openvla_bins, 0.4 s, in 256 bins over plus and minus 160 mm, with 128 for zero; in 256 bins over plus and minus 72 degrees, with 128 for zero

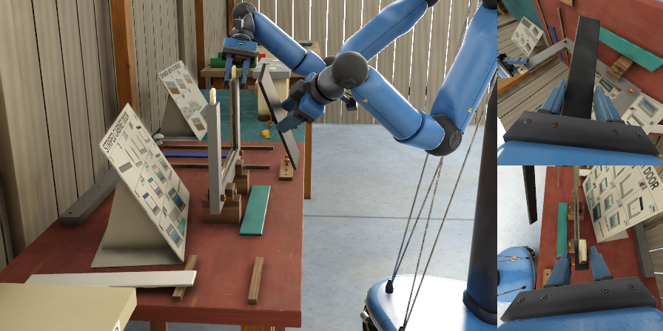R -38 -239 1605, -12 93 -36, -99 -15 -6, 36. L 85 -114 1324, -54 35 77, -21 83 -52, 52. Base. Camera 555, -1 -95 -30

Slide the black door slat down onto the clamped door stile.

123 96 44 123 136 119 99 100 73 154 174 115 118 115 128 128 128
